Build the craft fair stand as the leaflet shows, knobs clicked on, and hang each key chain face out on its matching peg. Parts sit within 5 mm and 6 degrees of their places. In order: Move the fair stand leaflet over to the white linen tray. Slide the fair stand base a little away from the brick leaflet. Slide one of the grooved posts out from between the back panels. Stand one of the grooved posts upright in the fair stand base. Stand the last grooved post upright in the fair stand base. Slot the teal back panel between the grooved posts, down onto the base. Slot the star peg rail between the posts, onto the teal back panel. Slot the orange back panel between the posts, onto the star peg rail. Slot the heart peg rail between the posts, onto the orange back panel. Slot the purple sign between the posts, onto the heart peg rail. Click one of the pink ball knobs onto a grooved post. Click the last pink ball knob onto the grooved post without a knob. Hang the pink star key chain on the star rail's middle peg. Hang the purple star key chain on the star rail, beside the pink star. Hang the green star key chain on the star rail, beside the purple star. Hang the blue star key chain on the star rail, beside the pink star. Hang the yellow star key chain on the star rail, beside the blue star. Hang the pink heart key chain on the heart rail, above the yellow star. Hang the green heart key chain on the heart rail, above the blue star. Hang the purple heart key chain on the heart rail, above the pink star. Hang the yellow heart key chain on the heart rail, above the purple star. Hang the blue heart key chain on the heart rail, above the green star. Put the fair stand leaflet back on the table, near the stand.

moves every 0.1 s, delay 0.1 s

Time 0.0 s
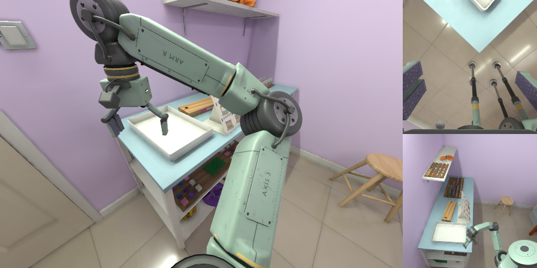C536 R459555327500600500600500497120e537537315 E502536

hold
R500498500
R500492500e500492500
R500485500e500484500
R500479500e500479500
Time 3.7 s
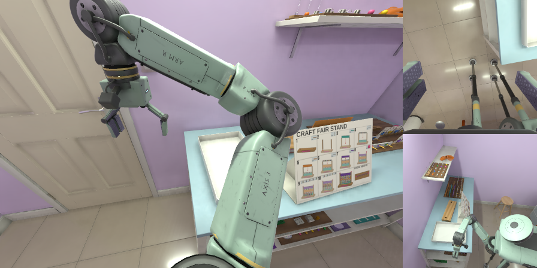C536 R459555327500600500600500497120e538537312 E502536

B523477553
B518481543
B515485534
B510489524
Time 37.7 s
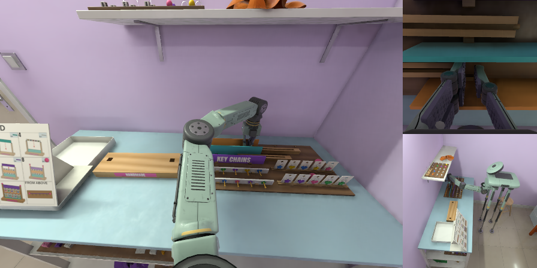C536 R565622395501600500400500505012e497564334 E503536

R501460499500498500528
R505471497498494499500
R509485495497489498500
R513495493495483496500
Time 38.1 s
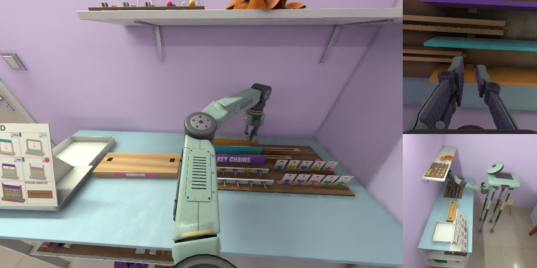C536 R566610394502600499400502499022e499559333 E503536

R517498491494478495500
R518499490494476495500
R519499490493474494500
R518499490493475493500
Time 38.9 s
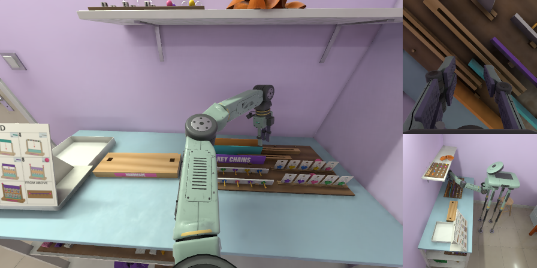C536 R581609386524596489427510432040e500560333 E503536

R519499490493475494500
R519499490493475494500
R518499491493475494500
R517500491493476494500
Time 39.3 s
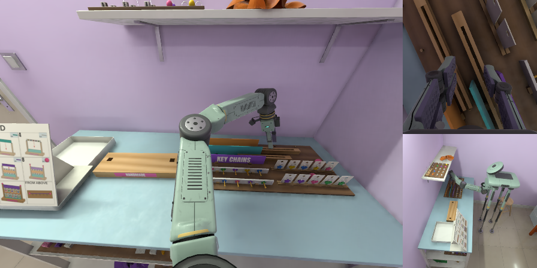C536 R590608381537593491459507409040e496560333 E503536

R517503492494477494500e490503500
R514513493495481495500
R509523495497487496500
R505527498498493498500
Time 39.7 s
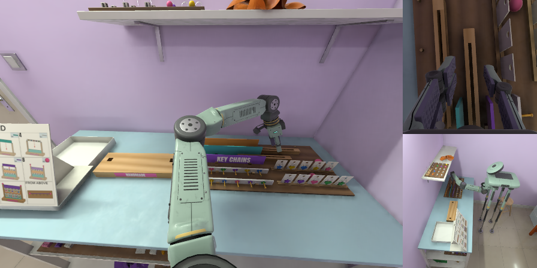C536 R596612378545589496490501401040e492562333 E503536

R502523499
R500514499
R500504500
hold
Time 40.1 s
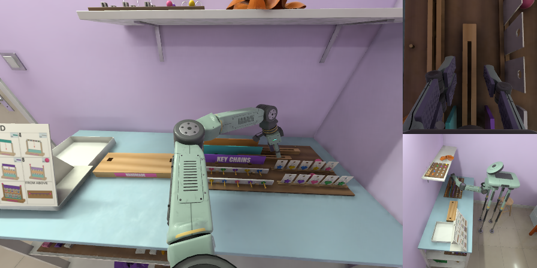C536 R597620377547588497494500400040e490565334 E503536

hold
R499512500
R499523501
R500524501
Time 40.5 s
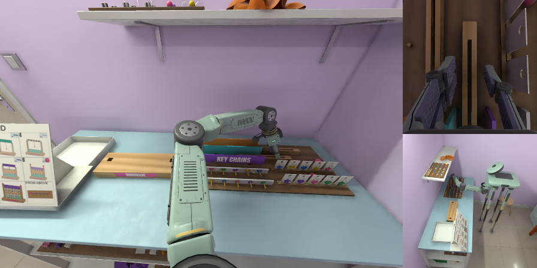C536 R597624377546589497493500400040e491566334 E503536

R500516500
R500508500
hold
hold
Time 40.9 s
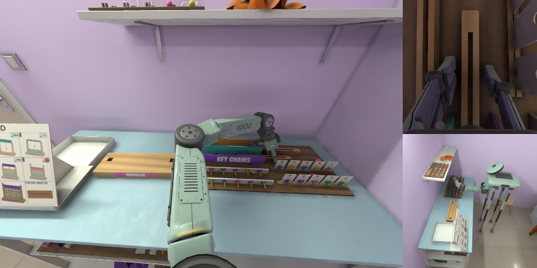C536 R597630378547588497493500400040e490570334 E503536

R500499500500500500472
hold
R500500500
hold
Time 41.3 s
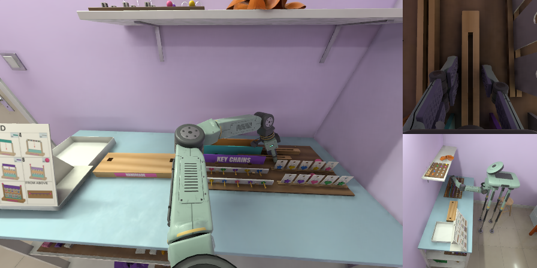C536 R597630378547588497493500400026e490570334 E503536

hold
hold
hold
hold
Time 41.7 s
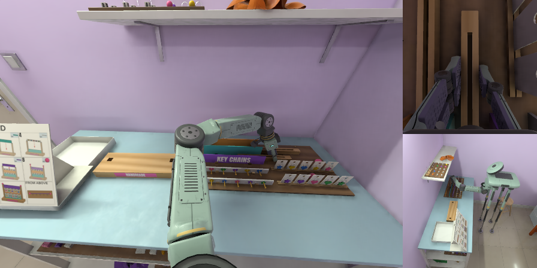C536 R597630378547588497493500400024e490570334 E503536

R500486500
R499469500
R497452500
R493446499500500501500
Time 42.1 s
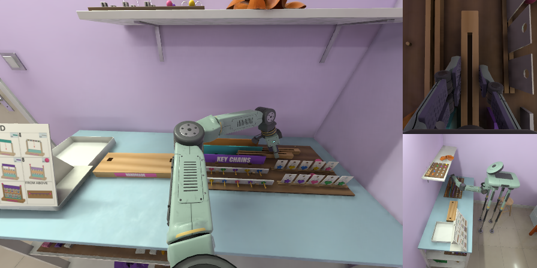C536 R597621378547588497493500400024e490567334 E503536

R479454499500500505500
R463465499500500508500
R449477499500500510500
R439487498500500512500
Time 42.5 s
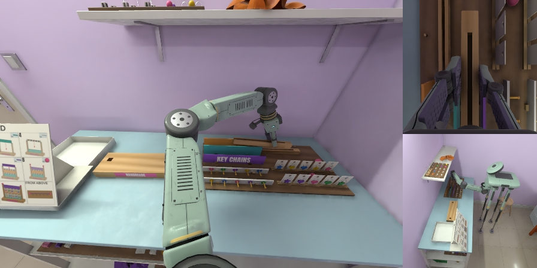C536 R585602377540592498494501400024e487555330 E503536

R435492498500500513500
R436493498500500514500e472493488
R435493499500500514500e473499490
R436494499499500514500e475501490
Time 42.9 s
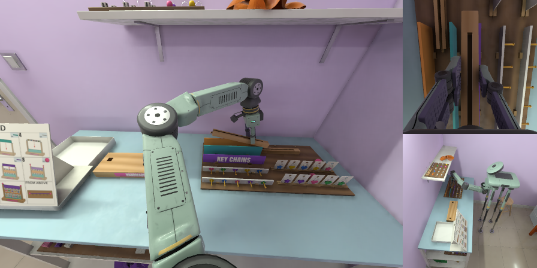C536 R558598376522598499494501400024e473548324 E503536

R434493498500500514500e475500489
R436494498500500514500e477495486
R435494499500499515500e479489483
R435494498500499515500
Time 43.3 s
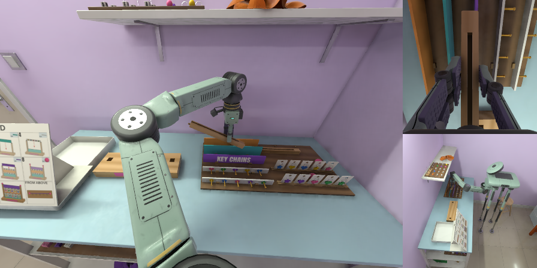C536 R529595376502600500495500400024e461547319 E503536

R435494498500500515500
R434495498500500515500
R435495499500500515500
R434495498501500515500
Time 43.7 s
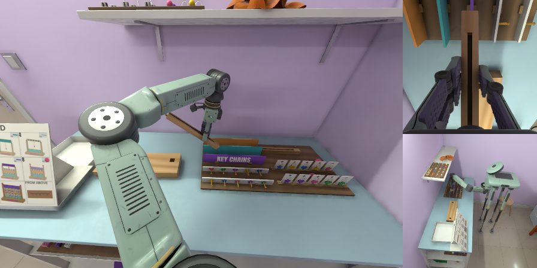C536 R501592375481598500495499400024e453541310 E503536

R435496498501500515500
R434496498500499515500e484496482
R437497498500499515500e481507487
R435498498501500515500e481507485
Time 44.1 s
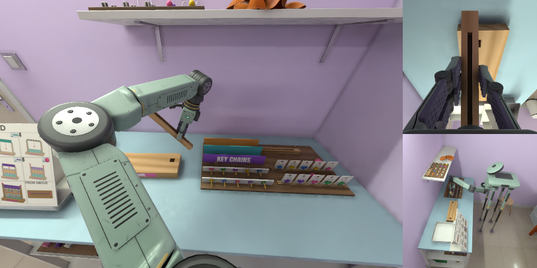C536 R473590374460592501496499400024e445538301 E503536

R434498498501500515500
R436498498500499515500
R436499499500499515500
R437500499501500515500e486505485
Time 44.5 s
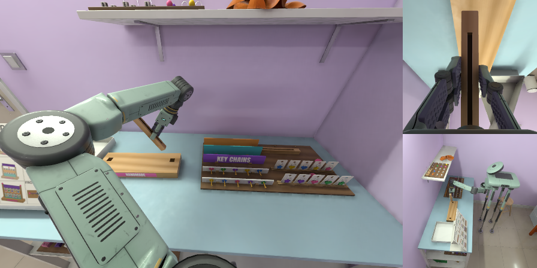C536 R441590373439579501498499400024e438538292 E503536

R436500498501500515500e483512486
R436501498501500515500e485509486
R437502499501500515500e489505487
R436503499501501515500e485514488
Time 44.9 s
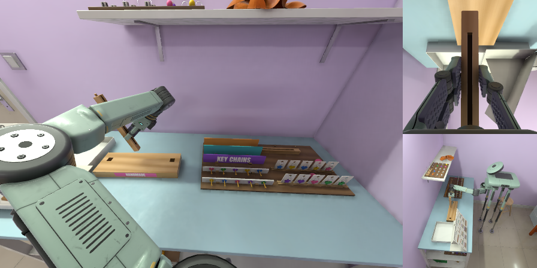C536 R416590373425566501498499400024e433541288 E503536

R438504498501500515500e485517490
R444507499501500514500
R460515500501501510500
R476524500501501506500
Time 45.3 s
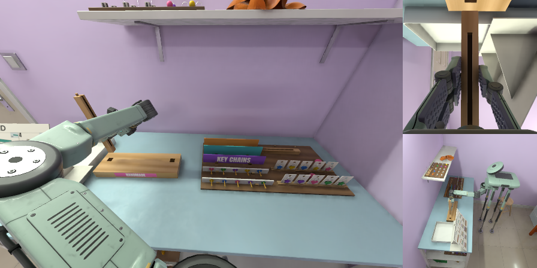C536 R391592372413550501499500400024e427547284 E503536

R489527500
R497523501500500501500
R501513501
hold
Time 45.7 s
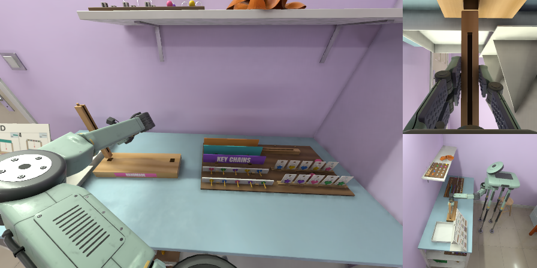C536 R387602372412547502498500400024e425552284 E503536

hold
hold
R499505499
R498510498
R499510499
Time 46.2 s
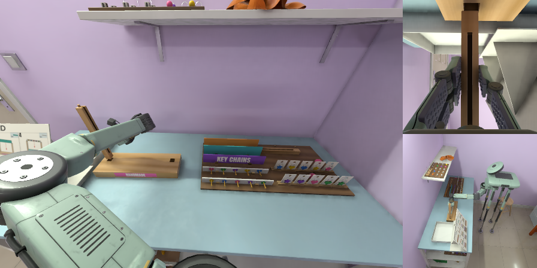C536 R387604372412547502498500400024e425553285 E503536

R500508500
hold
hold
hold
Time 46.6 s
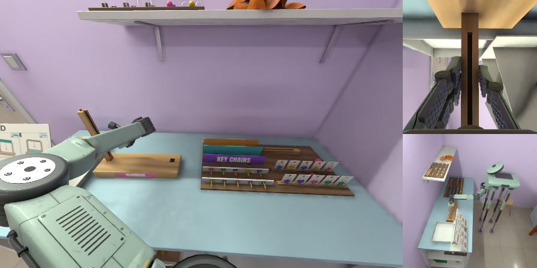C536 R386607372412547502498500400024e424555285 E503536

R500506500
R500513500
R501517500
R501515500500500500522
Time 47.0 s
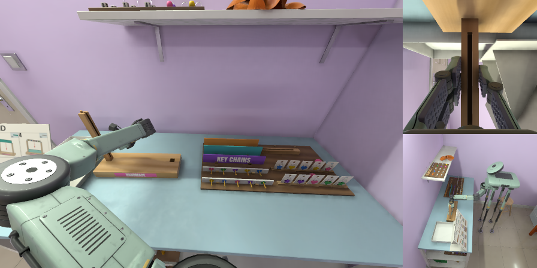C536 R386610372412547502498500400024e424557285 E503536

R500509500
hold
R500500500
hold
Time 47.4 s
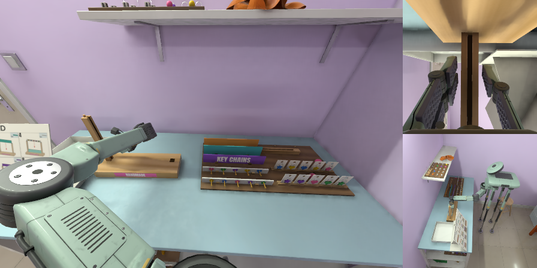C536 R386614372412547502498500400040e424559286 E503536

hold
hold
hold
hold
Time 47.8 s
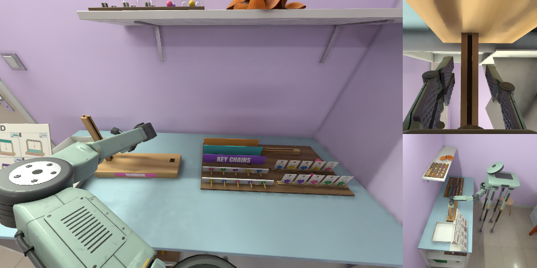C536 R386614372412547502498500400046e424559286 E503536

hold
R512491500
R525482500500500500494
R541479501499500497500
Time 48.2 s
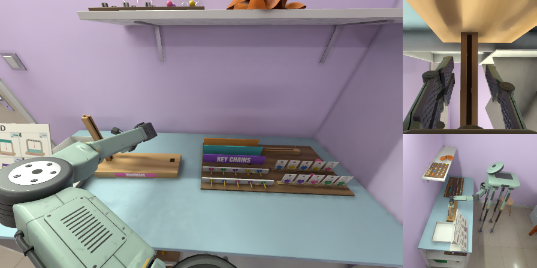C536 R388613372412547502498500400046e424558286 E503536

R552483503499500493500
R560490506500500489500
R563498506499500486500
R564502507499499485500
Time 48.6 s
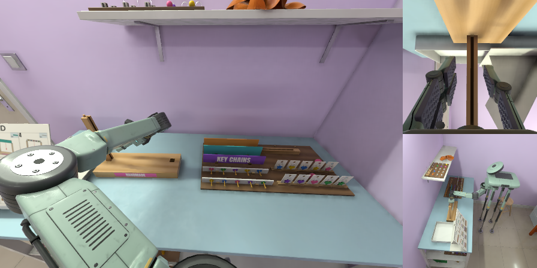C536 R410605373416555503497500400040e427553289 E503536

R566503508499499485500
R566503508499500485500e518495521
R565502507499500485500e520491520
R564501507499500485500
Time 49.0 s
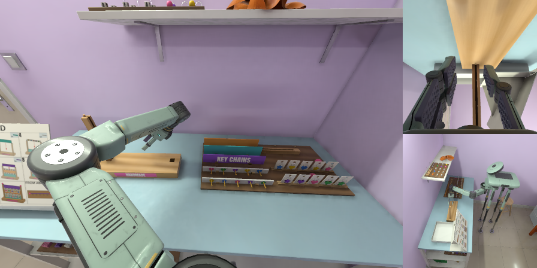C536 R441606376432573502497500400040e436552300 E503536

R564502507499500484500
R565503507499500484500e521496520
R564502507500500485500e523494519
R565501507500500485500
